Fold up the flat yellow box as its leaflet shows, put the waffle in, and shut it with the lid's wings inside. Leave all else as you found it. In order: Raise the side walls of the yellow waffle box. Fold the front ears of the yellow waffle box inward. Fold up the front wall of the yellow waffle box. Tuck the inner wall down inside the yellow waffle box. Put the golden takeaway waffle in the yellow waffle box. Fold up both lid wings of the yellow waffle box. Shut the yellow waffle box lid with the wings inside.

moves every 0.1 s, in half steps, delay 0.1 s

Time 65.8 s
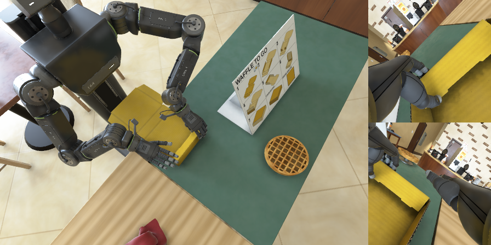C565 R464689302541591499581463455031t555580566i523620582m504629586r485622582l467603571e363697307 L498698326518597483429525566037t512486604i517436606m503437606r489438602l477438592e498643418

L511522496492500490500t501490499i500506499l500501500
L510522494493498492500t501488499
hold
Lt501486499i500507499m500504499
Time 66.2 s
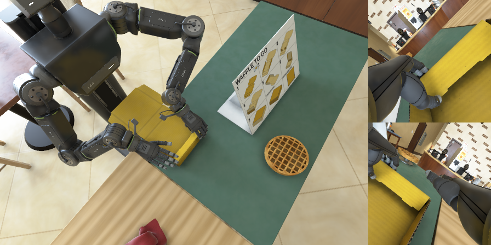C565 R464689302541591499581463455031t555580566i523620582m504629586r485622582l467603571e363697307 L498698325522595479430530565037t512486603i517436606m503437605r490438602l476437592e498645419

L507520497499500498500
L509522496500500500500t502484498i500509498l501501500
L509524496503500501500t502483498m500505499
Lt502482498i500510498
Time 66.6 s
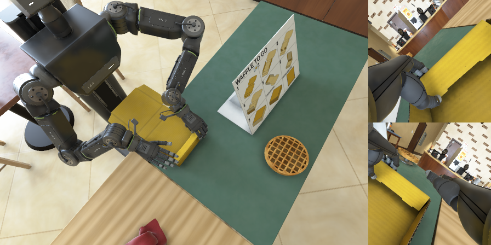C565 R464689302541591498581463455031t555580566i523620582m504629586r485622582l467603571e363697307 L498698325521596480430529566036t512486603i517437605m503437605r490438602l477436592e498645419

Lt502481497
Lt502480497i500511498m500505499
Lt502479497
Lt502478496i500512498m500506499r500503500
Lt502477495m500506498
Rt502498501i500499501 Lt502476495i500513497
Rt511483510i498492508m500495505r500498502 Lt502475494i500514497m501507498r500504499
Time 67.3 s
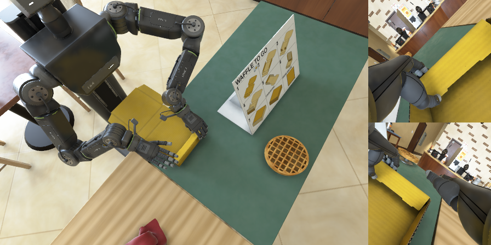C565 R464689303541591498581463455031t555580566i523620582m504629586r485622582l467603571e363697307 L498698325520596481430528566034t512484603i518437605m503438605r489438602l477436592e498645419

Rt509460525i497482516m500483514r501491508l501497503 Lt503474494i500515497
Rt491438535i496475519m500475517r503484513l504494507 Lt503472493i499516496m500508498
Rt457428530i497476515m500467514r504475516l507489511
Rt450444517r503477512l508488511 Lt503470492i499517496m500509498
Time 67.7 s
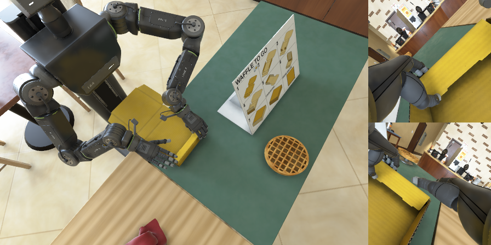C565 R464689303541591498581463455057t561536594i519601599m504609600r487610592l469600576e363697307 L499698325520596481430528566033t513484603i517437605m503438605r489438602l477436592e498645419

Rt464465503
Rl503496503 Lt503469490i500518495
Rt490492497l502497502 Lt504467489i500519495m501510497
Rt491493497r500499501l501499501
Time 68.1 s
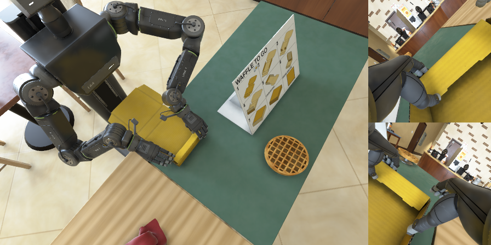C565 R464689303541591499581463455081t521494605i518590604m504590605r489591602l475589585e364697307 L499698325520596481430528566033t512483603i517437605m503438605r489438602l477436592e498645419

Rt489493497 L507524497504498505500t504466488i500521494r501505499l500502500
Rt487492497 L509526496515498516500
Rt487491497 L510528494525498525500t504464487i499522494m500512497
Rt486491496 L512528493529500530500t503469490i499518495m500510497r500504499e498482473
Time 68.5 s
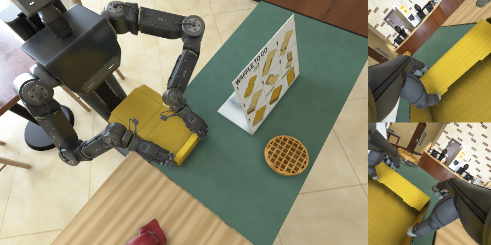C565 R465689303541591499581463454081t519493604i518590604m504590605r489590602l476588586e364697307 L499699325515598485429522567032t513483603i518438605m504438605r490439602l477437592e498643417

Rt484491495 L509528495520500518500t502475493i499515496m500507498e498488479
Rt483491494 L506526498502500499500t501477494i500513497r500502500l500501500
Rt485493495 L501524502485498482500t501479495i500512498m500505499
Rt485493495 L500524504474498472500t500482497i500509499m500504500
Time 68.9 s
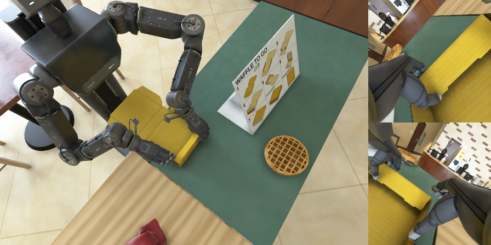C565 R465689303541591499580463454081t516490604i518590604m504590605r489590602l476588586e364697307 L499699324506600494428508568031t514483603i517439605m504440604r490441601l477438592e498640415

Rt485493495 L498522505471500469500t499488499i500507499m500503500
Rt484492494 L499520503471500469500t499494500i500505499m500502499r500501500
L501520502481500479500
Rt484492494 L504518499495498493500l500501500
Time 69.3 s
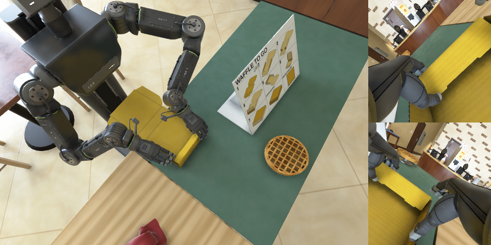C565 R465689303541591499580463454081t515490604i518590604m504590605r489590602l476588586e364698308 L499699325521595479430530565035t515484603i518436606m504437606r490438603l477437592e497646419

Rt484492494 L505518496503498501500
L501502497503500503500t499491500
Rt499499499
Rt509505504 L497496503t500496500i500504500m500502501r500501500
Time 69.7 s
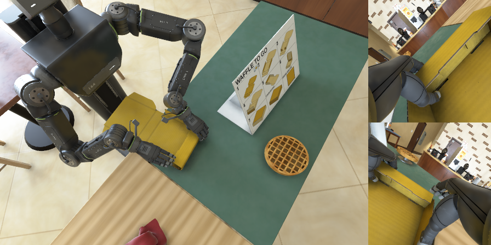C565 R465690302541591499581463454081t499483598i518590604m504590605r489590602l476588586e363697307 L500702324521596480430529565024t514478603i518441605m504441604r490440602l477438592e497646419

Rt512506505 Lt500495499i500506499m500503500
Rt510506504 Lt500495499i500507499m500504500
Rt507503502 Lt500493498i500508499m500504499r500502500
Lt500493498i500508499
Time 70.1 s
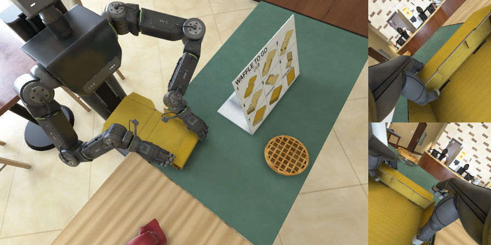C565 R465690302541591499581463455081t509488602i518590604m504590605r489590602l476588586e363697307 L500701324521596480430529565019t514475603i518442604m504443605r490441602l477438592e497646419

L499500503t500492498m500502499
L501502502i499509498m500502500r500502500l500501500
Lt500494499i499510498e500494496
Lt500494499i499511497r500502499
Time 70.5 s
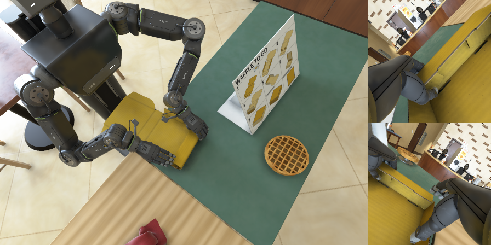C565 R465690302541591499581463455081t513489603i518590604m504590605r489590602l476588586e363697307 L500701325521596480430529565013t514471602i518443605m504446604r490443602l477438592e497646419

Lt500493498i500511497r500502499l500501500
Lt501492498i500512497m500501499
Lt501491497l500501500
Lt501491497i499512497m500502499r500501500l500501500
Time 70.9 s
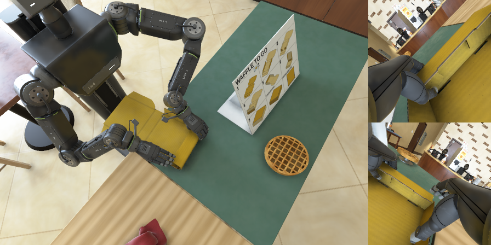C565 R465690302541591499581463455081t513489603i518590604m504590605r489590602l476588586e363697307 L500702325521596480430529565010t514469601i518444604m504448603r490446601l477439592e497645418

L501500502503500501500t501490497
L502502499513500512500t501490497i499513496r500501500l500501500
L504502499521500522500t501489496i500514496m500502500r500501500l500501500
L505504496529500530500t501488496i500515496r500501500
L503504497526500528500t501487495m500502499r500501500l500501500
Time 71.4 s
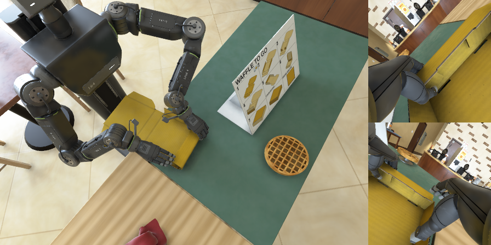C565 R465690302541591499581463455081t513489603i518590604m504590605r489590602l476588586e363697307 L500702325515598487428520567008t514468601i517445604m504449603r490447601l477440592e498643417

L499504498511500511500t500486495i499515496m500503499r500502500l500502500
L494506502493500492500i499516495m500503498
L493506505481500478500t501485494r500502500
L491504505474500472500t501483493i500517495m500504498r500502500l500502500e498526518
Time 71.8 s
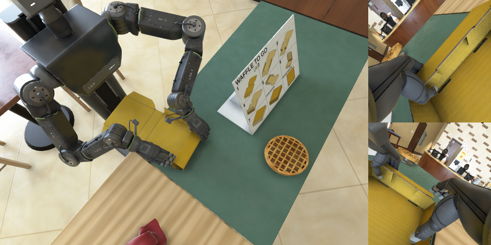C565 R465690302541591499581463455081t513489603i518590604m504590605r489590602l476588586e363697307 L500702324508599492427511568008t514468601i517445604m504449603r490448601l477442592e498642416

L491504505473500470500e497526514
L493502505475500473500t501482492i500517494m500504498r500502500l500502500
L497500503489500487500
L500500500500502500500t502481491i500518494m500504498l500502500
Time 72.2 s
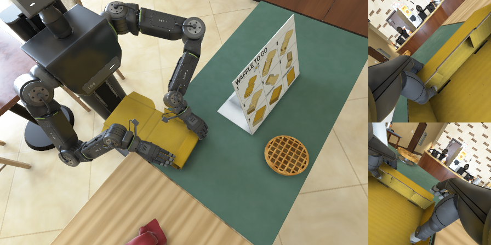C565 R465690302541591499581463455081t513489603i518590604m504590605r489590602l476588586e363697307 L500702325522595479430530565006t514467601i517446604m504450603r490450601l477444592e497645418

L499500498507502506500
Lt502480490m500505497r500499500l500502500
L498500501t502479490i498519493m500506497l500502500
hold
